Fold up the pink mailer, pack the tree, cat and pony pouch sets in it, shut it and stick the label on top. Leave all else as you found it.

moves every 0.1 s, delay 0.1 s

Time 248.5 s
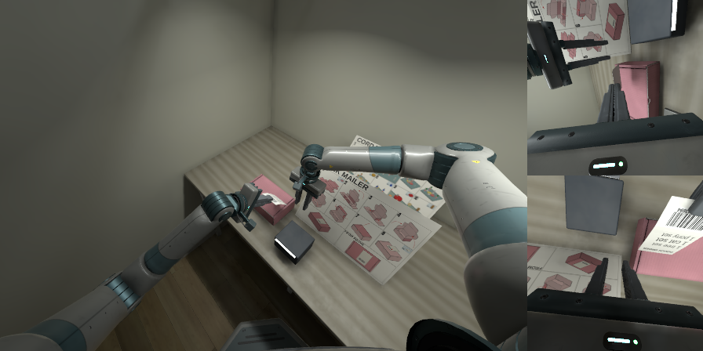C548 R538673365500600500430500572030e611580329 L504656364556562555456579457000e405644275

L488511558
L490510547
L493507529
hold
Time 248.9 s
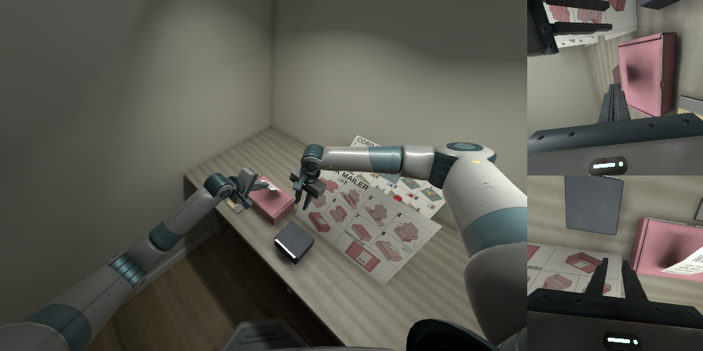C548 R538673365499600500430500572030e611580328 L501660381556562555456579457000e406638285

L498500504501500500500
hold
hold
hold
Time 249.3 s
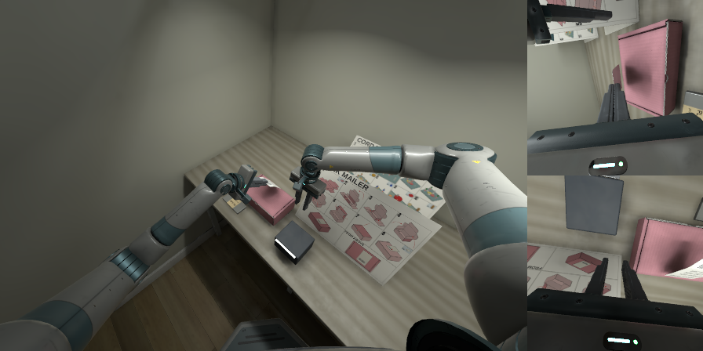C548 R538673365499600500430499572030e611580328 L500661387556561555456579457000e406637287

hold
hold
R499499499
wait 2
R490500509499500500500 L501507499
R481502520498500501500 L501515499
R469503533497500503500 L499521497
